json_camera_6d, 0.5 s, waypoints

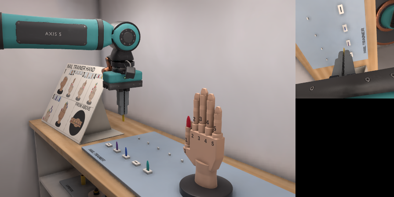R -77 36 906, -2 96 26, -85 12 -52, 2. Camera 363, -2 -98 -19
{"arm": {"position": [-0.077, 0.036, 0.906], "rotation": [0.533, 0.233, -0.813, -0.846, 0.121, -0.520], "gripper": 0.002}}

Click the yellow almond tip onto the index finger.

{"arm": {"position": [0.038, -0.035, 0.748], "rotation": [0.533, 0.223, -0.816, -0.846, 0.119, -0.520], "gripper": 0.000}}
